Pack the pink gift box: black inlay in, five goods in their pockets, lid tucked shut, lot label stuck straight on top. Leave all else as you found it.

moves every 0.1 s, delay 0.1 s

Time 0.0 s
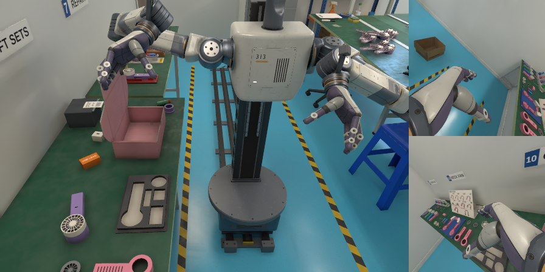C536 R453572409524553419404503473096t515488623i521606624m504606625r487607622l472604602e423575519 L577602393434546441427477564096t515512623i521394624m504394625r487393622l472396602e663611442

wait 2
Ri501500500r500489501l500498501
Ri502500500m501500500r500458494l502476507
Rm502500500r502436467l506446496
Rm502500500r503448447l507438468
Ri501500500r502477454l504461454
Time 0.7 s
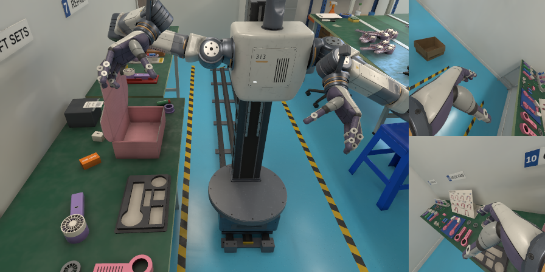C536 R453572409524553419404503473096t515488623i523605624m505606625r488564615l474579609e423575519 L577602393434547441427477564096t515512623i521394624m504394625r487393622l472396602e663611442

Rr501496475l502488462
Rr500500493l500501483
Rr500500498
R500498500r500500498 L500498500
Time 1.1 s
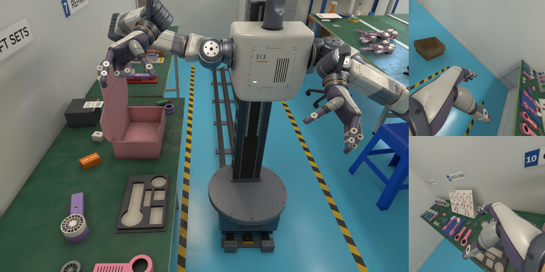C536 R453572409524553419404503473096t515488623i524605624m506606625r490540568l478539562e423575519 L577602393434547441427477564096t515512623i521394624m504394625r487393622l472396602e663611442

R500493500l501500499e500493500 L500493500e500493500
R500486500e500486500 L500486500e500486500
R500479500e500480500 L500479500e500480500
R500474500e500477499 L500475500e499477499
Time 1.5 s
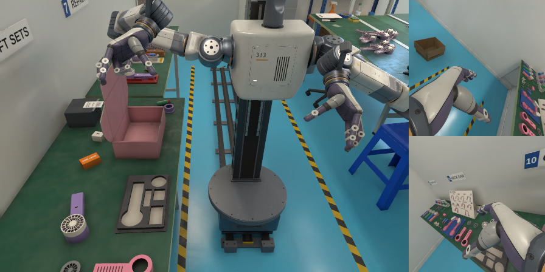C536 R453569408524553419404503473096t515488623i524605624m506606625r490540566l479539560e423572519 L577599393434546441427477564096t515512623i521394624m504394625r487393622l472396602e663608442

R500474500e500476499 L500474500e499476499
R500476500e500477500 L500476500e500476500
R500478500e500478500 L500478500e500478500
R500478500e500478500 L500478500e500478500
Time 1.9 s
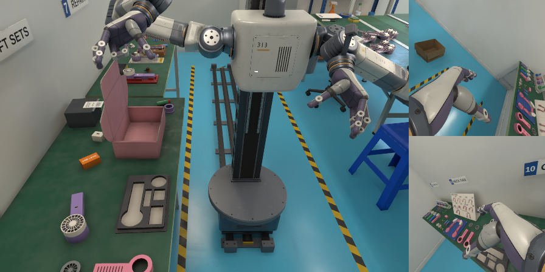C536 R453558409524553419404503473096t515488623i524605624m506606625r490540566l479539560e423563519 L577589393434547441427477564096t515512623i521394624m504394625r487393622l472396602e663599441

R500478500e500478500 L500479500e500478500
R500478500e500478500 L500479500e500478500
R500478500e500478500 L500478500e500478500
R500478500e500478500 L500478500e500478500
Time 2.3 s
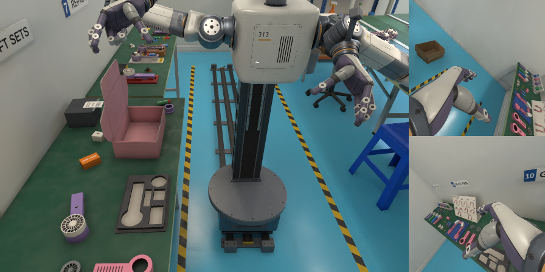C536 R453549409524553419404503473096t515488623i524605624m506606625r490540566l479539560e423554519 L577580393434547441427477564096t515512623i521394624m504394625r487393622l472396602e663589441

R500478500e500478500 L500477500e500478500
R500478500e500478500 L500478500e500478500
R500480500e500479500 L500481500e500480501
R500485500e499481501 L500486500e502482502
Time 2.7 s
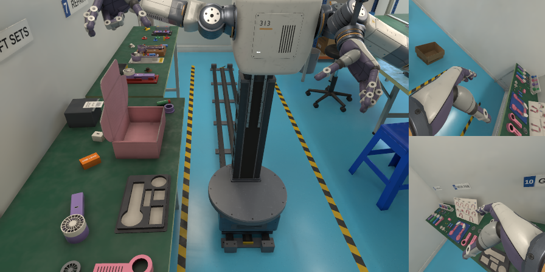C536 R453541409524553419404503473096t515488623i524605624m506606625r490540566l479539560e423544519 L577572393434546441427477564096t515512623i521394624m504394625r487393622l472396602e663580441

R500492500e499490501 L500492500
Re500496501
hold
hold
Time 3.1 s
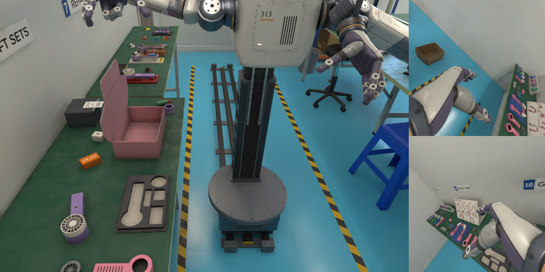C536 R453536409524553419404503473096t515488623i524605624m506606625r490540566l479539560e423539519 L577567393434547441427477564096t515512623i521394624m504394625r487393622l472396602e663576442

hold
hold
B500500499
B500500491
B500500478
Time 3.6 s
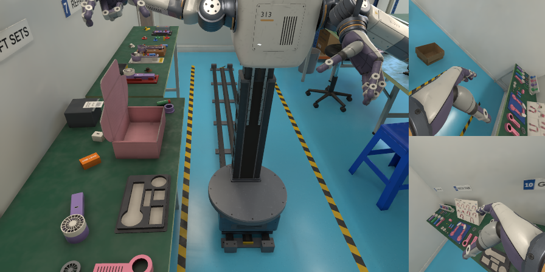C536 R453536409524553419404503473096t515488623i524605624m506606625r490540566l479539560e423539520 L577567393434547441427477564096t515512623i521394624m504394625r487393622l472396602e663576442

B500500463
B500500450
B500500440
B500500432
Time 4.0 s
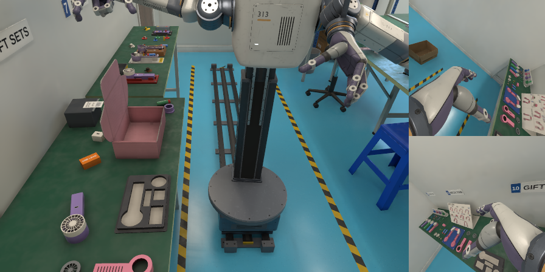C536 R441536420516553417401503483096t515488623i524605624m506606625r490540566l479539560e423539533 L563567392428546448434477571096t515512623i521394624m504394625r487393622l472396602e654575432

R500500500 B500500428
B500500425
B500500428
B500500433
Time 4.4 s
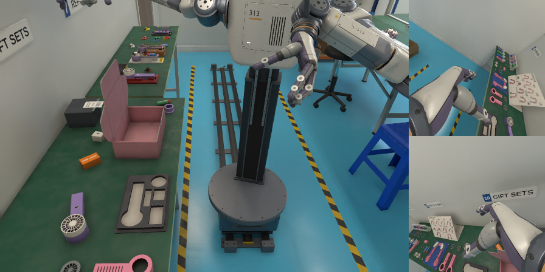C536 R423536444500553415400503501096t515488623i524605624m506606625r490540566l479539560e427539563 L538567394420547462448477582096t515512623i521394624m504394625r487393622l472396602e631575415

B500500443
B500500454
B500500467
B500500482
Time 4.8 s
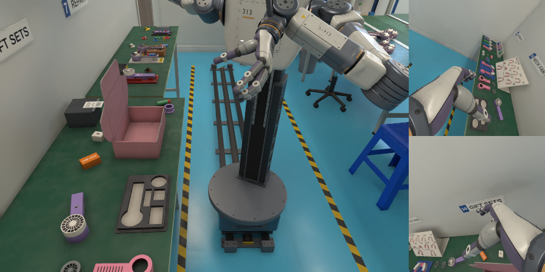C536 R409536474483553417402503522096t515488623i524605624m506606625r490540566l479539560e435539586 L511567402414547479466477591096t515512623i521394624m504394625r487393622l472396602e610575404

hold
hold
hold
hold
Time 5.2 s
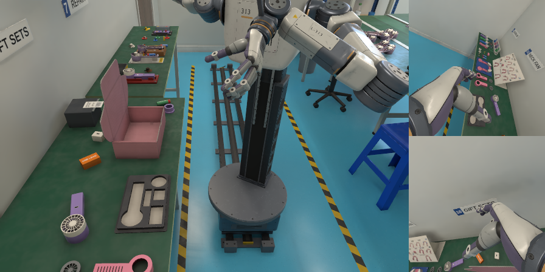C536 R407536479480553417403503525096t515488623i524605624m506606625r490540566l479539560e437539590 L507567403413547482468477592096t515512623i521394624m504394625r487393622l472396602e606575403

hold
R509496503499498497500t500504501i500494501m500495500
R520494505498496493500t500512501i500485501m500488500
R531499506498494488500t500511501i500486501m500488500
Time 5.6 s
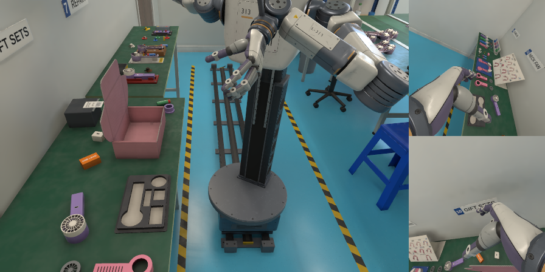C536 R408536479482553417403504524096t515488623i524604625m506605625r490540566l479539560e437539590 L507567403413547482468477592096t515512623i521394624m504394625r487393622l472396602e606575403

R536510505500493485500t500513500i500489500m500488500
R533526501502494484500t500512500i500489500m500488500
R527540495504495486500t500513500i500489500m500488500
R522549489505496489500t500506500i500495500m500489500
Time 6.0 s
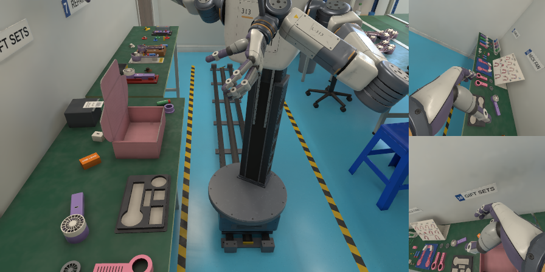C536 R422540481499554416404523516069t515504624i524587626m506590625r490540566l479539560e438541593 L507566403413546482469477592096t515512623i521394624m504394625r487393622l472396602e606575403

R518551485506496491500t500512499i500497499m500496499r500500499l500500499
R516551483507496493500t500503500i500498500m500496500r500501500
R515549481508497494500t500501500i500499500m500499500
R514550480508497495500t501514498i499491499m500490498r500500499l500500499
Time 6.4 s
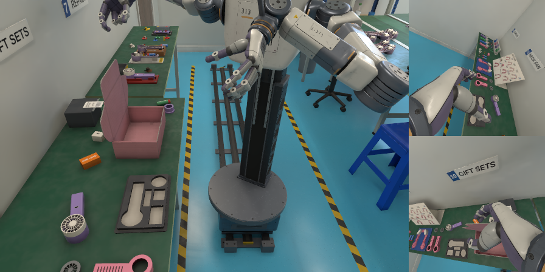C536 R431560476511560421407535513049t515516624i524580625m506580625r490540566l479539559e434545589 L507567403413547482468477592096t515512623i521394624m504394625r487393622l472396602e606575403

R513550478508497496500t500500501i500499500m501500500r500499500l500500501
R513548477508497497500t500511499i500494500m500495500r500500499l500500499
R515547475508497498500t499493501i501504501m500504502r500500501l500500501
R515546473509496499500m500502500
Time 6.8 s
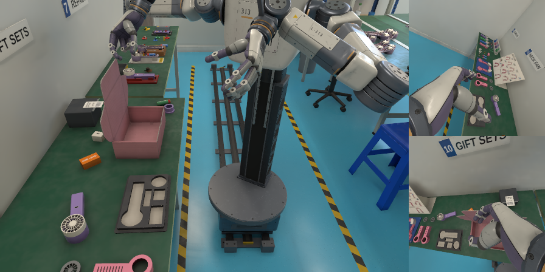C536 R437581467519568429409539513041t515520624i523576625m506576625r490540566l479539559e424570570 L507567403413547482468477592096t515512623i521394624m504394625r487393622l472396602e606575403

R515546472509496500500m500503500
R515546471510496500500e503533457
R514545470510496501500
R514543468510496502500
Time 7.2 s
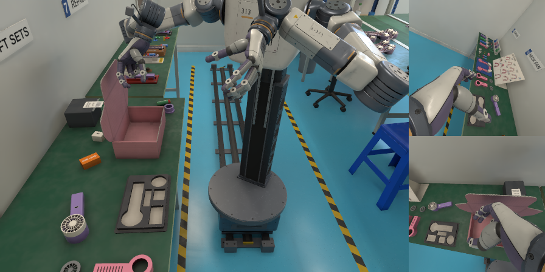C536 R443600456523576439408538513047t515516625i524578626m506578625r490540566l478539560e424587551 L507567403413547482468477592096t515512623i521394624m504394625r487393622l472396602e606575403

R514542466510495502500
R514541465510495503500
R514540463510495504500
R513538461511494505500
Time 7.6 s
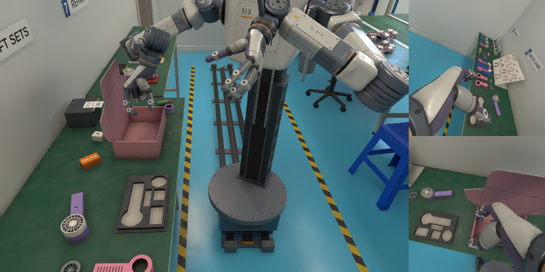C536 R449618443525585453407534512048t515516625i524579626m506578625r490540566l478539560e428598533 L507567403413547482468477592096t515512623i521394624m504394625r487393622l472396602e606575403

R512537459511494506500e517508452
R511535457512494507500
R509532455512494508500
R508529452512493509500
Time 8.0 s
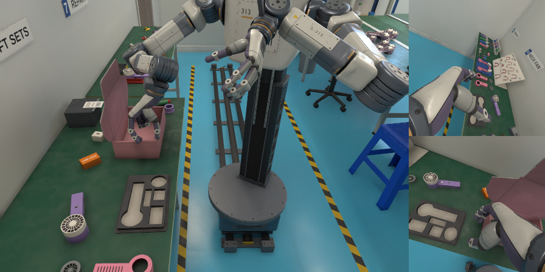C536 R454633429522592467404526509048t515516625i524579626m506578625r490540566l478539560e436602513 L507567403413547482468477592096t515512623i521394624m504394625r487393622l472396602e606575403

R506527450513493511500
R503523448513493512500
R501518450512494512500
R499513459509495510500
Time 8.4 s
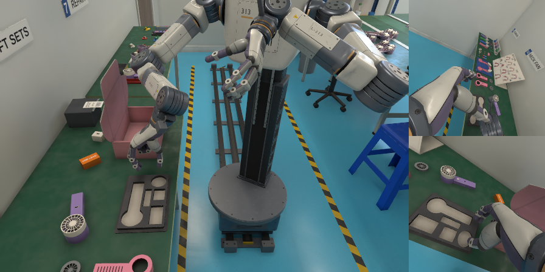C536 R456646407509599489400509501048t515516625i524579626m506578625r490540566l478539560e449600490 L507567403413547482468477592096t515512623i521394624m504394625r487393622l472396602e606575403

R498508471506496508500
R498504485
hold
hold
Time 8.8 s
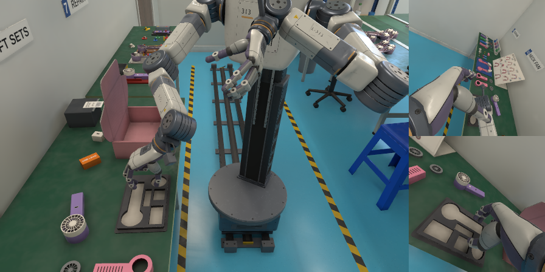C536 R455650394498600500400498496048t515516625i524579626m506578625r490540566l478539560e462595477 L507567403413547482468477592096t515512623i521394624m504394625r487393622l472396602e606575403

hold
hold
R500509500e501500499
R500518500
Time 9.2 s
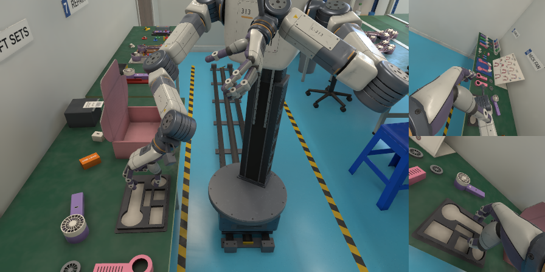C536 R455650394498600499400498496048t515516625i524579626m506578625r490540566l478539560e462595477 L507567403413547482469477592096t515512623i521394624m504394625r487393622l472396602e606575403

R500523500501500500500
R500523500
R501520500
R500516500
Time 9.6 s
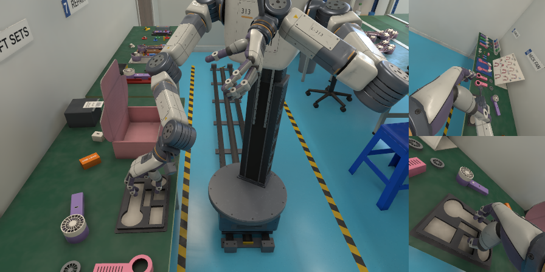C536 R455658394498600500400498496048t515516625i524579626m506578625r490540566l478539560e465597476 L507567403413547482468477592096t515512623i521394624m504394625r487393622l472396602e606575403

R500509500
hold
hold
R500501500
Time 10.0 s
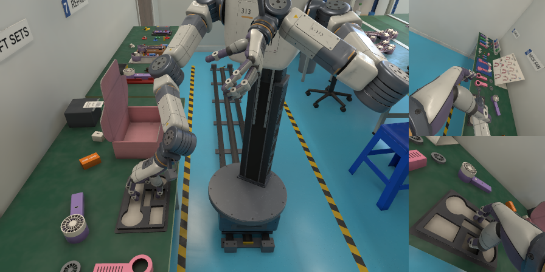C536 R455662394498600500400498496048t515515625i524579626m506578625r490540566l478539560e466599476 L507567403413546482469477592096t515512623i521394624m504394625r487393622l472396602e606575403

hold
Rt500506500i500494500m500495500
hold
Rt500507500i500494500
Ri500493499m500495500
Rt500505499i500493499m500495500
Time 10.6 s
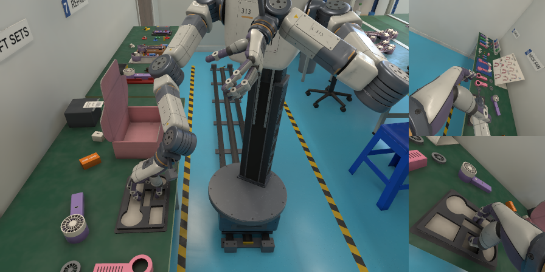C536 R456662394498600500400498496039t515519625i524573626m506573625r490540566l478539560e466599476 L507566403413546482469477592096t515512623i521394624m504394625r487393622l472396602e606575403

Rt500505500i500499500
Rt500505500m500501500
Rt500505500
Rt501506500
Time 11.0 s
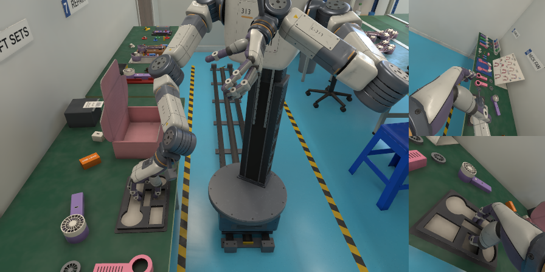C536 R455662394498600500400498496033t514522625i524571626m506570625r490540566l478539560e466599476 L507567403413547482469477592096t515512623i521394624m504394625r487393622l472396602e606575403

Rt500506500
Rt501503499i499497499m500499499
Rt501508498i499494499m500496499r500500498l501500499
Rt501513496i499491498m500493498r500500497l501500497
Rt502516496
R499497500r500500497l501500497
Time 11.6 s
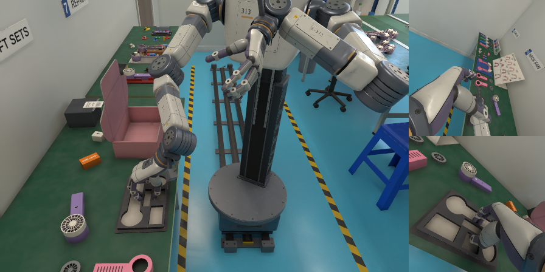C536 R455662394498600500400498496030t515525624i524570625m506570625r490540564l479539558e466599476 L507567403413546482469477592096t515512623i521394624m504394625r487393622l472396602e606575403

R499490500r500500497l501500498
R497477504500500499500t501515496i499492498l500500498
R492465512502499497500r500500497l500500498
R487457521504499494500e466486515
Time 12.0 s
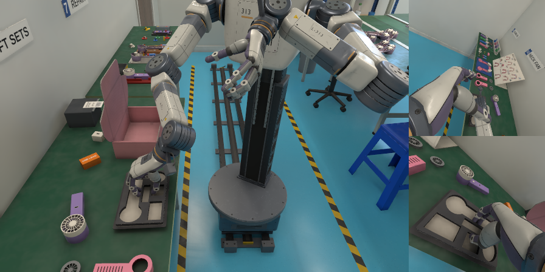C536 R455656396499600500400499496029t515526624i524570625m506570625r490540561l479539555e464598477 L507567403413546482469477592096t515512623i521394624m504394625r487393622l472396602e606575403

R485454526505499493500r500501497l500501498e464483518
R485452530505499493500e465483520
R487453532504499494500
R490458537503500495500r500501498l500501498
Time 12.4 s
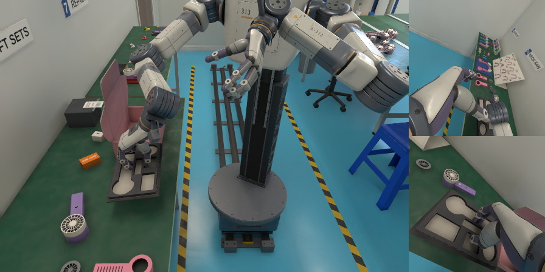C536 R449637407508599506400508495029t514526624i524570625m506570625r490541558l479540553e450592484 L507567403413546482469477592096t515512623i521394624m504394625r487393622l472396602e606576403

R492464543503500497500e467482530
R494475550502500498500e463475536
R495488555r499501499l500501499e463473542
R496500558501501500500e467475546
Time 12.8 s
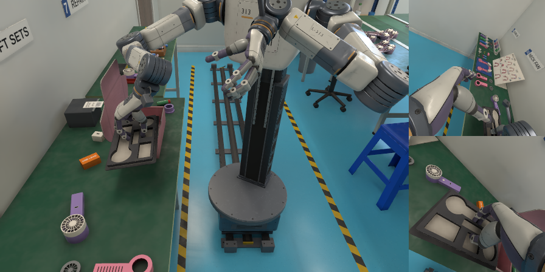C536 R446624425511599508401512495029t514526624i524570625m506570625r490541557l478541551e436585497 L507567403413546482469477592096t515512623i521394624m504394625r487393622l472396602e606575403

R496507559500501502500e472475547
R497513558499502503500e477477546
R497517558498502503500e483488547
R497520556497502504500e488499548
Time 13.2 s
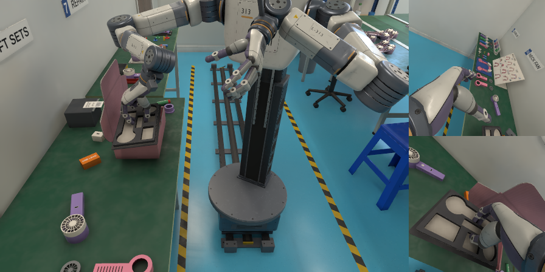C536 R444628449508599507400508496029t514526624i524570625m506570625r490542556l478542551e424575516 L507567403413546482469477592096t515512623i521394624m504394625r487393622l472396602e606575403

R496521555496502506500e492502547
R497519548496502506500
R498515538497502505500
R499509523498501503500
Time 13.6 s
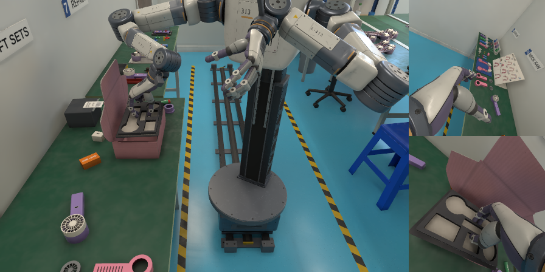C536 R443636470500600501400500499029t514526624i524570625m506570625r490542556l478542551e420575535 L507567403413546482469477592096t515512623i521394624m504394625r487393622l472396602e606576403

R499505510
hold
R500500499501500500500
hold
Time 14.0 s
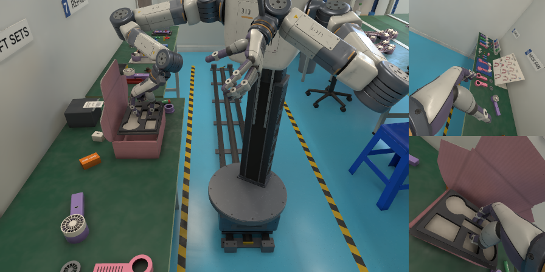C536 R442638474498600499400498499029t514526624i524570625m506570625r490542556l478542551e420576540 L507567403413547482469477592096t515512623i521394624m504394625r487393622l472396602e606575403

hold
R498500501502501497500
R496501501504501494500
R494501500505501492500
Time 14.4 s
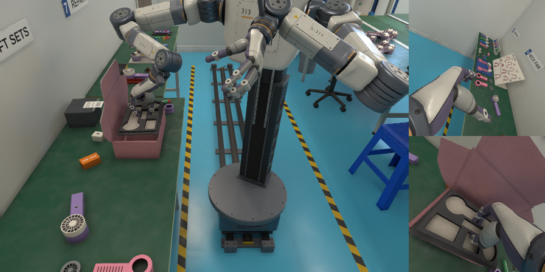C536 R442637474501600502400501500029t514526624i524570625m506570625r490542556l478542551e420576540 L507567403413546482469477592096t515512623i521394624m504394625r487393622l472396602e606575403

R495502500504501493500
R497504500502501496500
R499507501
R500508500
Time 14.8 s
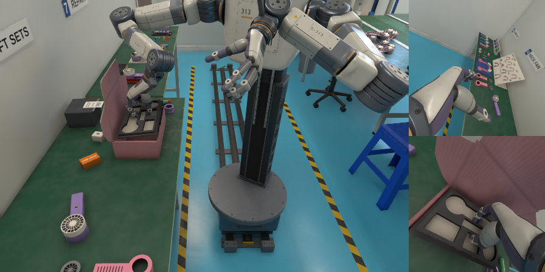C536 R441639474509599506400509502029t514526624i524570625m506570625r490542556l478542551e420575541 L507567403413547482469477592096t515512623i521394624m504394625r487393622l472396602e606575403

R499506499
R496503496
R493502494t503514496m499494498r500501500
R495505495
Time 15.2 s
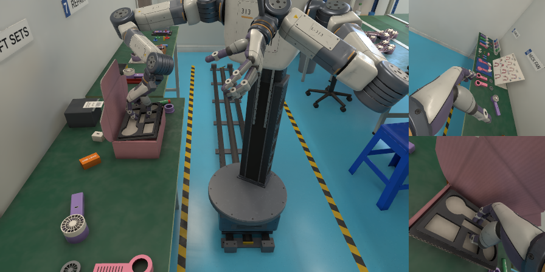C536 R440641474509599506400509501029t514526624i524570625m506570625r490542556l478542551e420576541 L507567403413547482469477592096t515512623i521394624m504394625r487393622l472396602e606575403

R498509498
R501515500
R502519501499500502500
R503526502497500505500
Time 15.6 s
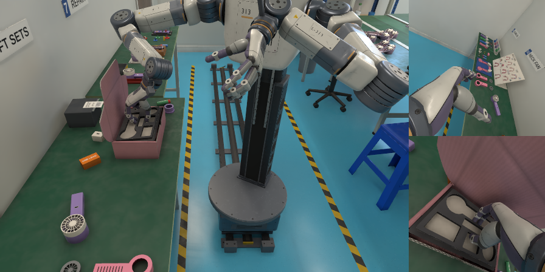C536 R439646473508599506400508501029t515526624i524570625m506570625r490543556l478542551e421577540 L507567403413547482469477592096t515512623i521394624m504394625r487393622l472396602e606575403

R503529502496500507500e503512495
R503528502496500507500
R503523502497500505500t501514497
R501518502498500503500
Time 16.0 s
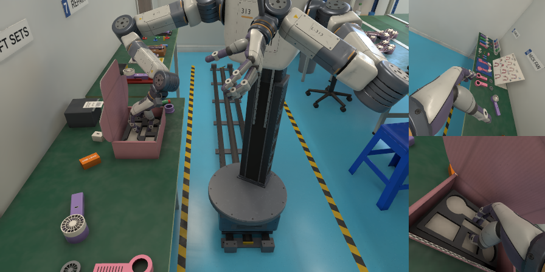C536 R440657473500600501400500501029t515526624i524570625m506570624r490543556l478542551e422582538 L507567403413547482469477592096t515512623i521394624m504394625r487393622l472396602e606575403

R500513501
R500507500
hold
hold
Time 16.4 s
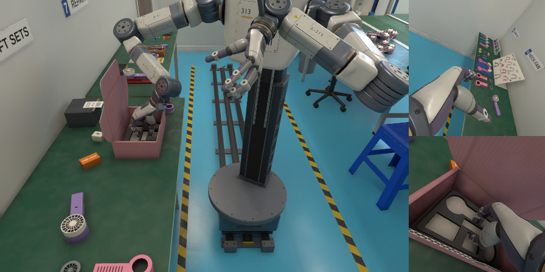C536 R440661474498600500400498501029t515526624i524570625m506570624r490543556l478542551e423585538 L507567403413547482469477592096t515512623i521394624m504394625r487393622l472396602e606575403

Rt501511498i500494499m500496499
Rt500504500i500498500m500499500
Rt500499500i500501500m500501500
Rt500497500i500503500m500503500
Rt500495500i500505500m500505500
Rt500492500i500506500m500506500r500500503l500498503
Rt500492500i500503500m500503501r500499504l500499503
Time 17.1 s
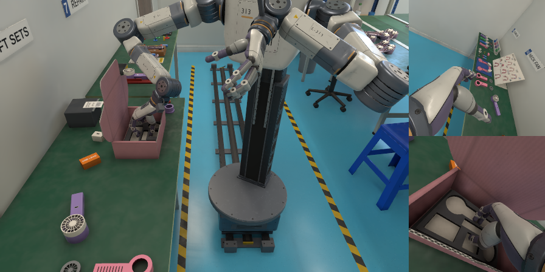C536 R440661474498600500400498501037t515522624i524574626m506574625r490543556l478542551e423585538 L507567403413547482469477592096t515512623i521394624m504394625r487393622l472396602e606575403

Rt501493500r500498507l501498506
Rl501499502
Rr500500503l501498503
R500499500r500500502l501499503
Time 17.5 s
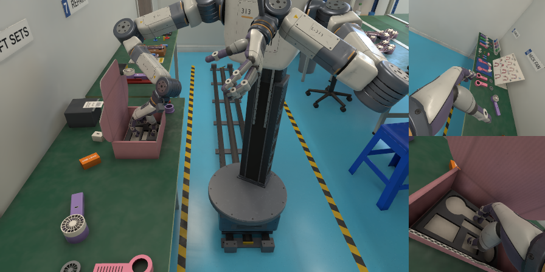C536 R440661474498600500400498501046t515515624i524576626m506576626r490541563l478540556e423585538 L507567403413547482469477592096t515512623i521394624m504394625r487393622l472396602e606575403

R500494500r500500502l500500504
R500487500t500501500l500500502
R500480500t500502500r500500502l500500501
R500476500t500503500r500499501
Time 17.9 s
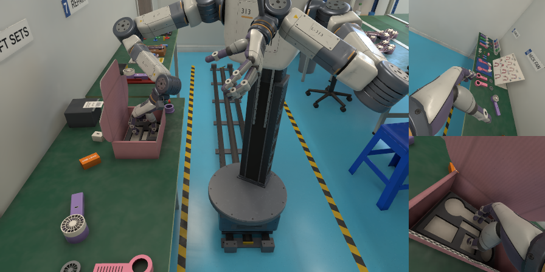C536 R440659474498600500400498501047t515514625i524576626m506576626r490541565l478539559e423584538 L507567403413547482469477592096t515512623i521394624m504394625r487393622l472396602e606575403

R500476500
R500481500e497489500
R500490500e498493499
hold
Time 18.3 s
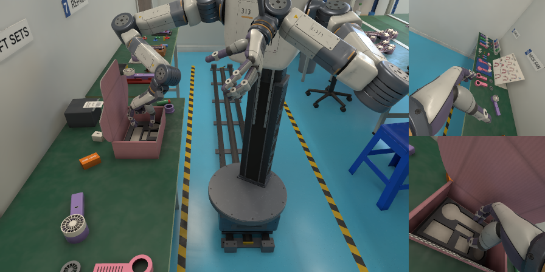C536 R440649474498600500400498501044t516517625i524576626m506576626r490540566l479539559e421580539 L507567403413546482469477592096t515512623i521394624m504394625r487393622l472396602e606575403

hold
R500500500
hold
Rt499499500i499502500m500499499
Rt499493501i498509501m500490495
Rt499483501i495519501m499477480
Rt500475499i495522500m500470461
